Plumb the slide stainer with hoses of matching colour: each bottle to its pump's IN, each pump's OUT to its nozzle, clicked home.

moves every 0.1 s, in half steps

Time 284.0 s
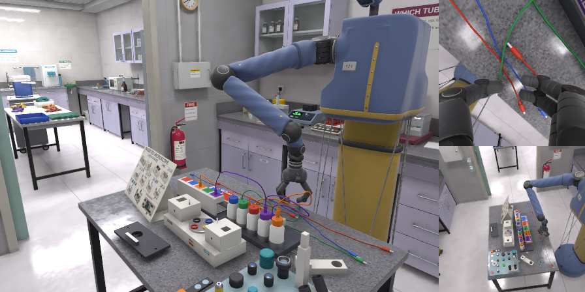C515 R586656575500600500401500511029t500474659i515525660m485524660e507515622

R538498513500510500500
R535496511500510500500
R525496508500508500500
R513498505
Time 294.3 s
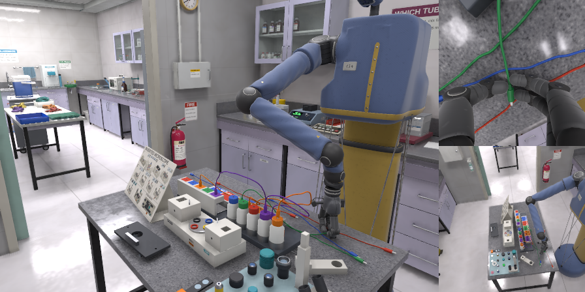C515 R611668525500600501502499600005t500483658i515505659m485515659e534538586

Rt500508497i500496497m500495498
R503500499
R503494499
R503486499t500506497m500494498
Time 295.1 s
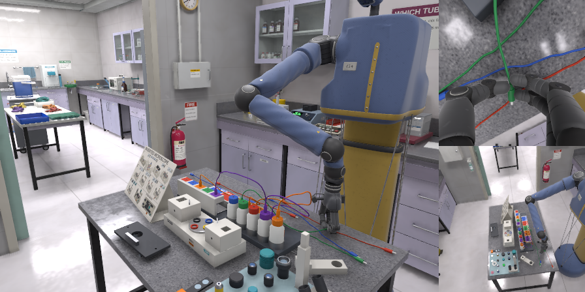C515 R611663524501600500502500600003t500485658i515506660m485515660e533536586

R503486499t500503499
R503492499
Rm500496499
hold
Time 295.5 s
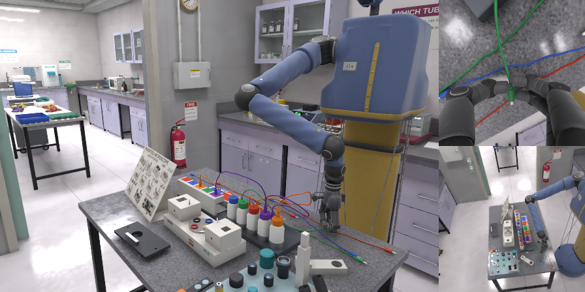C515 R611662524501600501502499600003t500485658i515505660m485515660e533535586

hold
R502486501499506502500
R504472502499514502500
R507464504500530500500i500497498
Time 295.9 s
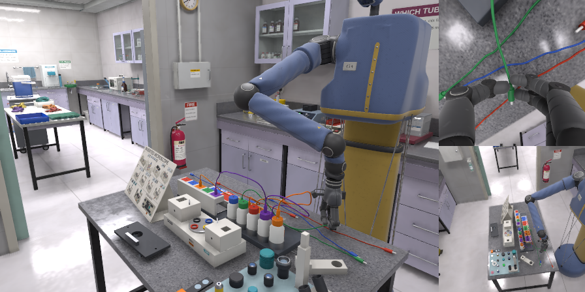C515 R611658525500600500510500600003t500485658i515505660m485515661e532534586

R509460505500548500500e494474495
R511456505500560500500t500504498m500496498e491458487
R509452505502564501500t500505498i500496498m500495498e491448482
R505448507503566499500m500495497e488448487
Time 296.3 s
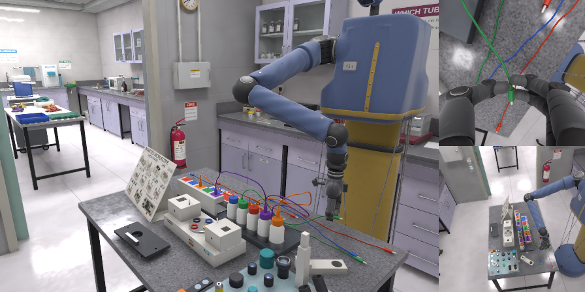C515 R612648526500600500552500585002t500485658i515505660m485515661e531526584

R502444505500568500500t500506497i500495498m500494497e488440487
R499446506500568500500t500507497i500494497m500493497e488440489
R496442503503568499500t500507496e487448495
R490440502503566499500m500493496e487438495
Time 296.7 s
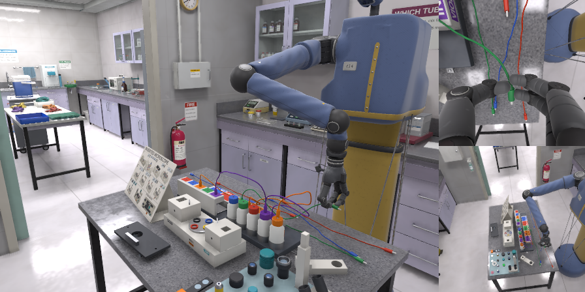C515 R611637527500600500587500549001t500486658i515505660m485514661e528514581

R487438500502566501500t500507496e484440501
R482440500504566502500e487434498
R478442500506566501500i500494497e490430497
R475440496513564500500e495422493
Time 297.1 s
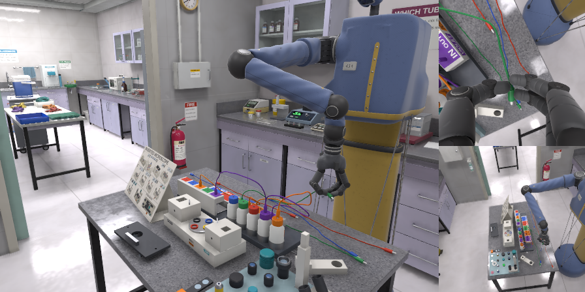C515 R606624527500600502600500501001t500486658i515504660m485514660e526499580

R473442495519562498500e500428491
R470444494520562497500e495444502
R465446493520560497500
R462448496520560492500
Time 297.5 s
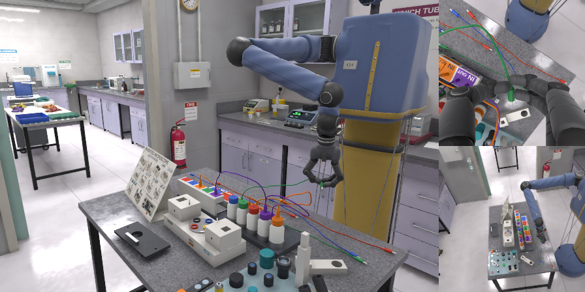C515 R599612526507599515590501457001t500486658i515504660m485514660e524486582

R459450497521560490500e475460532
R457452496519558489500e476456535
R458452494518556487500e471460544
R454456497515556483500e466474559
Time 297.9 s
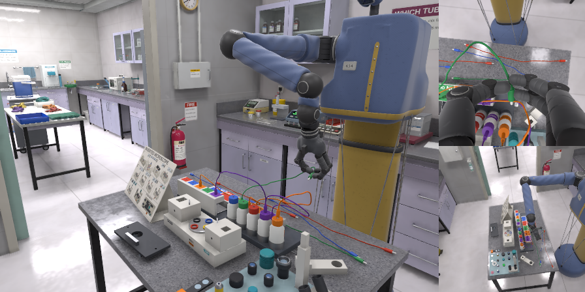C515 R590602525524595521563501422001t500486658i515504660m485514660e518478590

R453462496514554482500
R452466498512554481500t500506497i500495497m500493497
R451470500510554480500m500494497
R449470499508554479500t500505498i500496498
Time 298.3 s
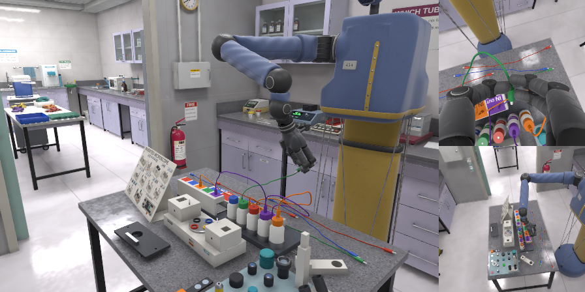C515 R579594525545588514527502404001t500486658i515504660m485514661e509481608

R452474502506552479500t500506497
R452476502502552479500i500495497m500493497e462556613
R453480503500552478500t500507496i500494496
R453486505497552479500
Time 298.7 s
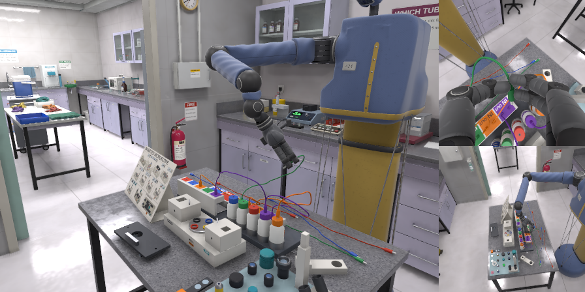C515 R569590525561579495488503401001t500486658i515504660m485514661e501491631

R453488503497550479500
R455492504496550478500i500494497
R455494504493550478500
R456498507489548481500e501550626
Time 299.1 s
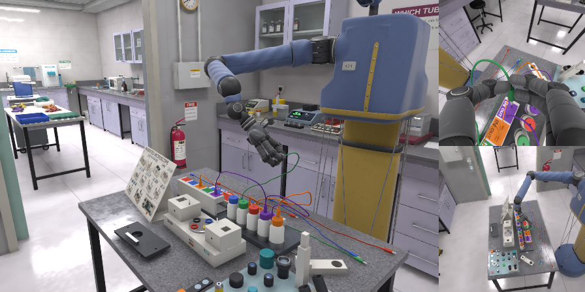C515 R558588525566569469453505412001t500486658i515504660m485514661e498503657

R456502507487548482500e507548623
R460506509487548482500m500492496e513548619
R460510509484548483500e519546613
R462512508483548485500
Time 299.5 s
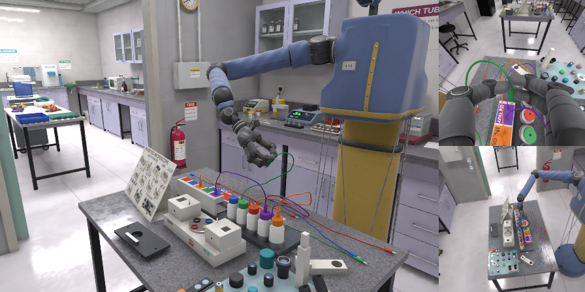C515 R548590526558557441426505433001t500486658i515504660m485514661e500512681

R462516508482546486500
R466520510481546488500
R466522510479546489500
R469526509478546491500
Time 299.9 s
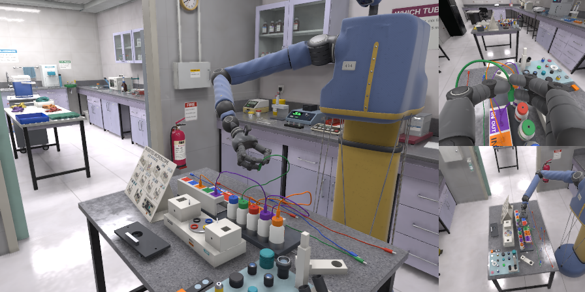C515 R539594527539543418409505460001t500486658i515504660m485514661e506520700

R473530509479546492500
R473532509479546494500e529546544
R475536510478546495500e528550532
R478538509479546498500
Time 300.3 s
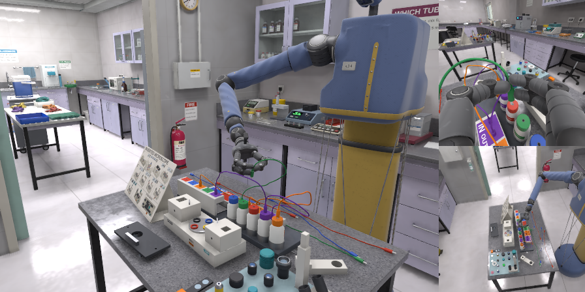C515 R531601529511529405401506490001t500486658i515504660m485514661e512530710

R478540507479546501500
R481542506479546501500
R486544506479546503500
R488546505479546505500
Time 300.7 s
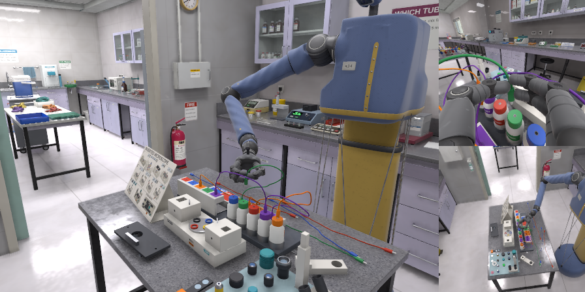C515 R525609531480515403403507521001t500486658i515504660m485514661e520546710

R491546504481544506500e554608465
R495542502485536503500e549592462
R498536499489526503500e541574467
R501526498494516504500e527548478
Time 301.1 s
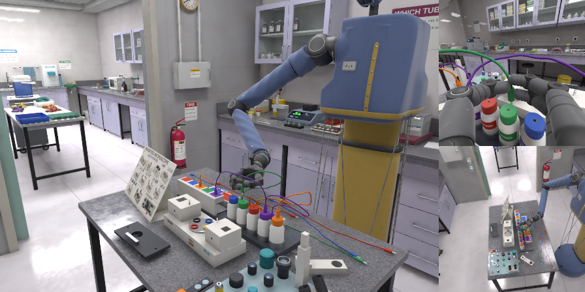C515 R521617532459505409409508542001t500486658i515504660m485514661e529564704

R504516497
R505506498t500506497i500495497m500493497
R505502498500502500500t500504498i500497498m500495497
Rm500496498
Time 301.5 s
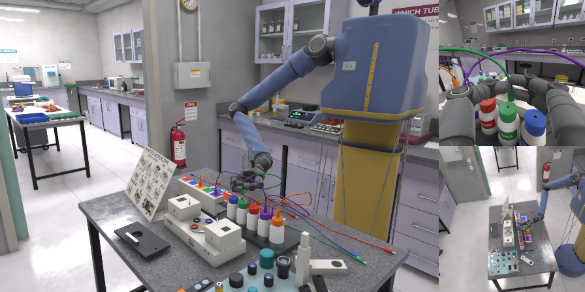C515 R522619531457504410410508543001t500486658i515504660m485514661e531568702

hold
hold
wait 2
R507500499
R513504497
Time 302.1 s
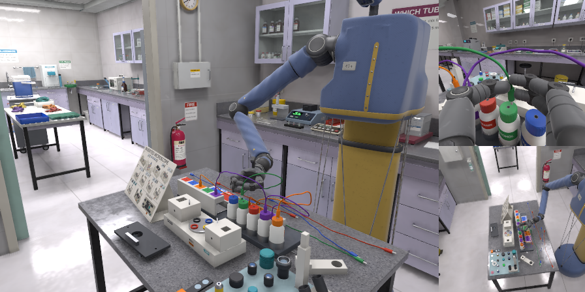C515 R522619531457504410410508543001t500486658i515504660m485514661e531568702

R512508495501500498500
R506508492
R504506493
R502504496
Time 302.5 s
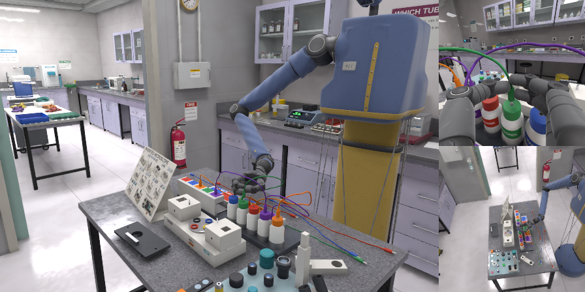C515 R523622530457505410410508544001t500486658i515504660m485514661e532570701

R501502498
R502500496
R502500496
R502500496
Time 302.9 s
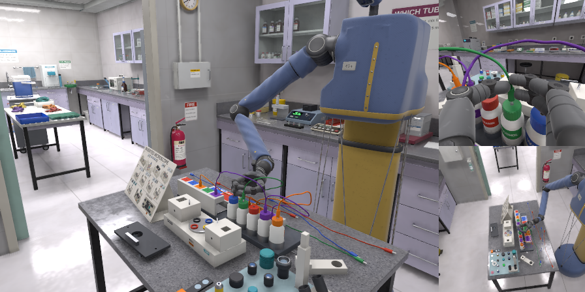C515 R523623529457505410410508544001t500486658i515504660m485514661e532571700

R502502496
R502502496
hold
Rm500495497
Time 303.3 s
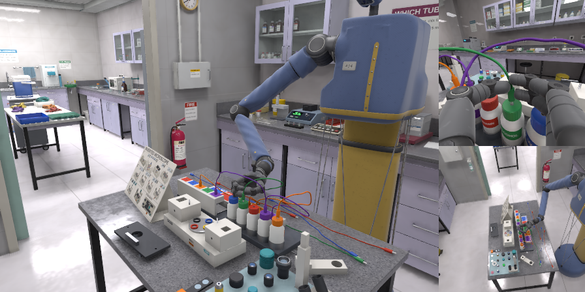C515 R523623528457505410410508544001t500486658i515504660m485515661e533571699

Rt500505498i500496498m500494497
Rt500506497
Rt500508496i500494496m500492496
R504502502t500512493i500491494m500489494
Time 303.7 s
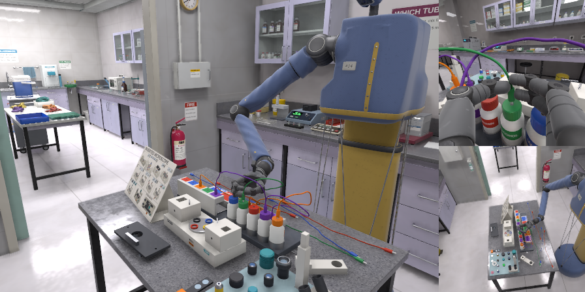C515 R523623528457505410410508544001t500486658i515504660m485514661e533571699

R503504504t500513492i500490493m500487493
R503508504
R503510504i500490494
hold
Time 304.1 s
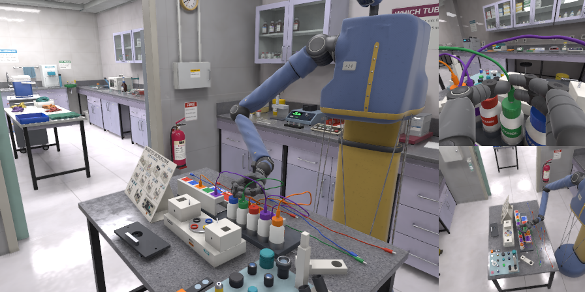C515 R523624529457505410410508543000t500486658i515504660m485514660e533571700

hold
R504510502
R504518502
R504524502
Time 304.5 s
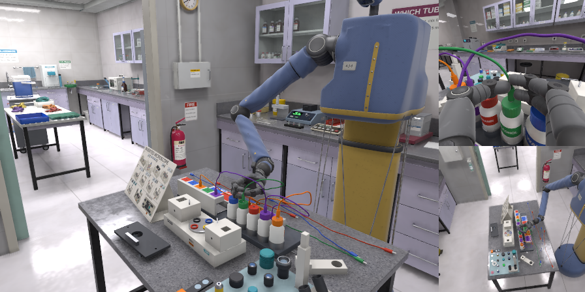C515 R522625529457505410410509543000t500486658i515503660m485514660e533572699

R504526502
R504520502
Re499502497
hold
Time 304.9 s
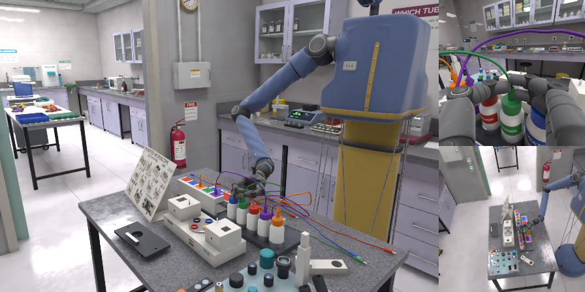C515 R523626529457505410410509544000t500486658i515503660m485514660e534572699

R504518505
R504508505
R503498504
R504496502
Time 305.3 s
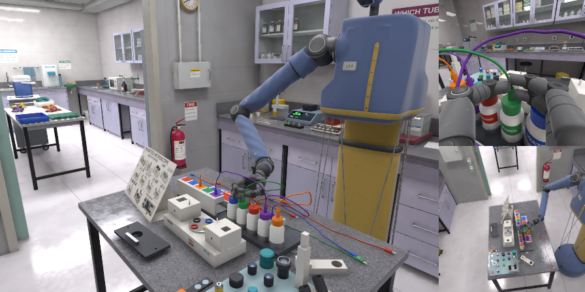C515 R523626529457506410410508544000t500486658i515503660m485514660e533572699

hold
hold
hold
Rt500511493i500492495m500489494
R503498499t500505497i500501498m500495497
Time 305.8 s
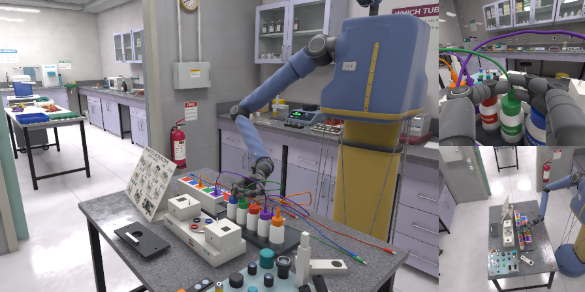C515 R523626529457505410410508544000t500486658i515503660m485514661e533572699

Rt500498500i500511500m500502499
R503496499t500495500i500514500m500504499
R503496499t500494500i500513500
R504496502i500507501m500503500
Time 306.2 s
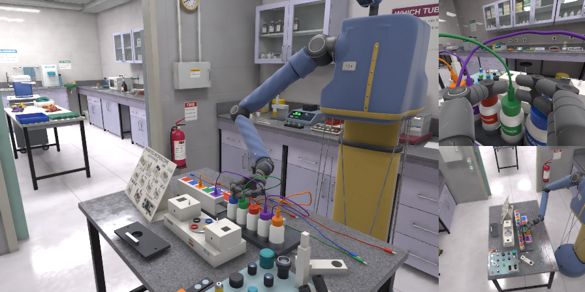C515 R523626529457505410410508544013t500481658i515517659m485517660e533572699

R506494505m500501500
R507492508t500500501
R511494514i500499500
R513494522t500496500i500504500m500504500
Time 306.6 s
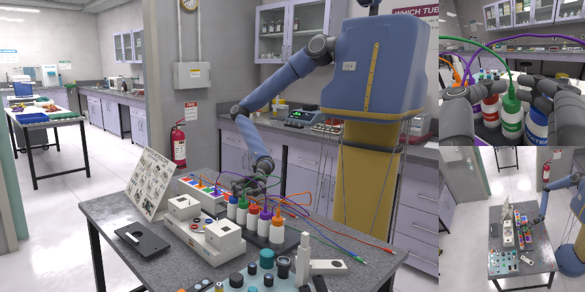C515 R524625531457505410410508544015t500480659i515518660m485518660e533571701

R515492537t500488500i500512500m500512500e498484526
R517490551t500482503i500521506m500520507e497478537
R522486567t500481512i500521516m500521516e499474551
R529480580t500483517e500468563
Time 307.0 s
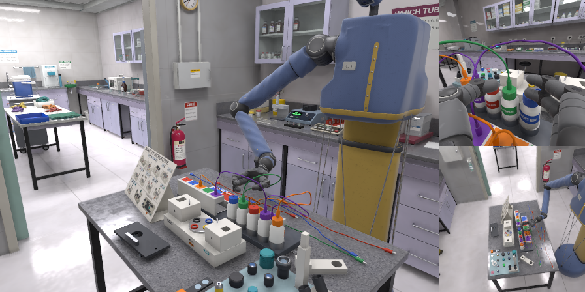C515 R528623544457505410410508544056t500461666i515540671m485539671e533567709

R538474589504500500500e500458570
R546468591507498499500i500505505m500505505e496446574
R554464588511492497500e489428575
R558460579513486496500e482412574
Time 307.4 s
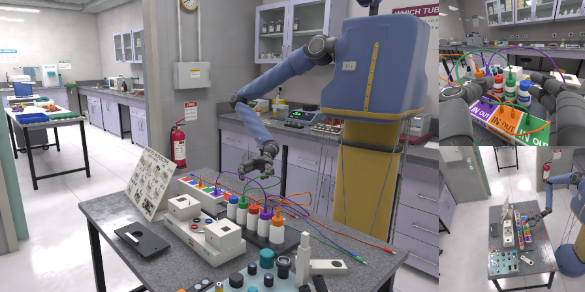C515 R538616563460513409409507541071t500453677i515546678m485546678e532556725

R567456566516476495500t500499499
R574454553519468494500
R578452535521464495500
R581456517522460493500
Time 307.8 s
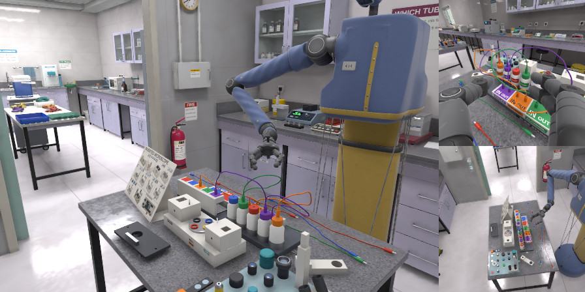C515 R554607573481527406403507521072t500452676i515547678m485546678e528534738

R581462496523458494500
R580466480524458497500
R578472466525458499500
R575478458527456500500
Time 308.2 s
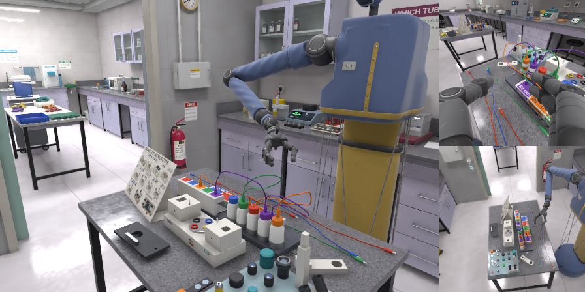C515 R572602569509544411400507494072t500452676i515547678m485546678e523522739

R572484447526456502500e459496434
R568488438527458505500e453512407
R568494429526458506500e450526378
R563498424526458506500
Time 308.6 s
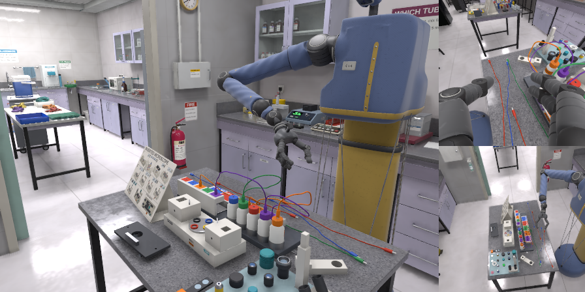C515 R587601556532559426406507466072t500452676i515547678m485546678e514525720

R557502423525460508500
R552502425524462510500
R552506425521464511500
R547510425520466513500e477502325
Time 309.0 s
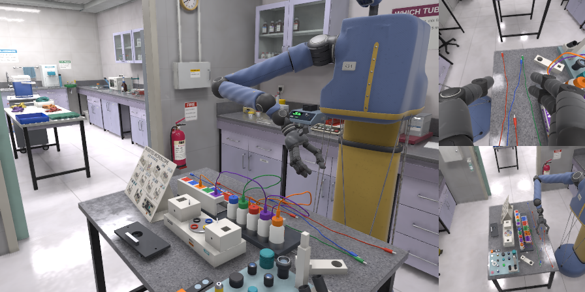C515 R598603541545572447418508443072t500452676i515547678m485546678e506532685

R545512424520466514500e485492322
R543514425518466514500e498488324
R543516425517466515500
R542518427516466517500
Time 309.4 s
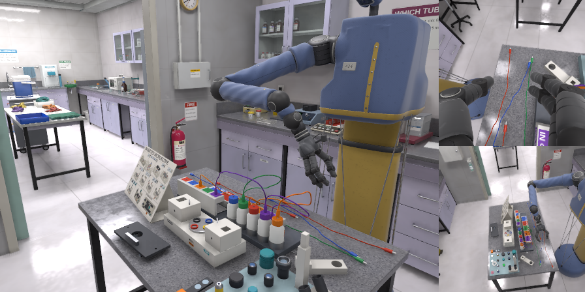C515 R606607525548582468434509425072t500452676i515547678m485546678e506530647

R540520426514466516500
R537524427513464518500
R536526429512464520500e549466338
R534528430511464522500e558460341
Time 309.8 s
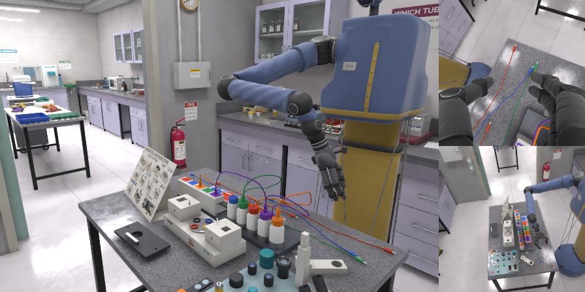C515 R613613510543590489455510411072t500452676i515547678m485546678e514526611

R531530430511462522500e571464348
R531532430509462522500e582466353
R529534434506460523500e588466363
R527536438505458525500e596464369
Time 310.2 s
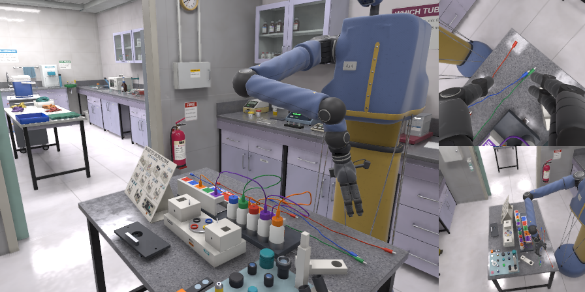C515 R619621496529596506482512402072t500452676i515547678m485546678e531518580

R524538440504454527500
R521542446502452528500
R519544454500448527500e608452398
R515546463496446525500e609424401
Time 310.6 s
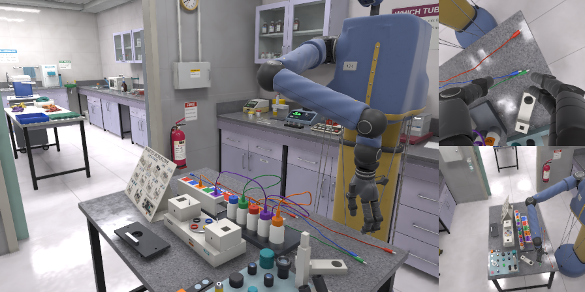C515 R622631485507599515517513402072t500452676i515547678m485546678e554510555

R508548471495444522500e598432422
R504550479495444513500e576474449
R504548488497452505500e547514474
R500542496498468504500e528530489
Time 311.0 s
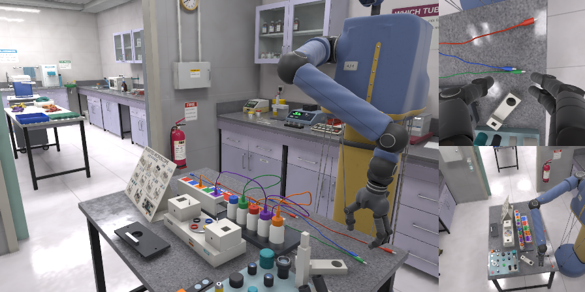C515 R622642480493599513551515415072t500452676i515547678m485546678e570502543

R500532500499480502500
R502520501500488500500
R501510503
hold
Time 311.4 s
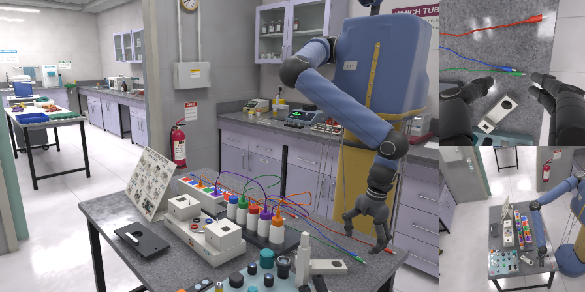C515 R622646480492599513557515419072t500452676i515547678m485546678e573506542

R502498501499500502500
hold
hold
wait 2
R501496503
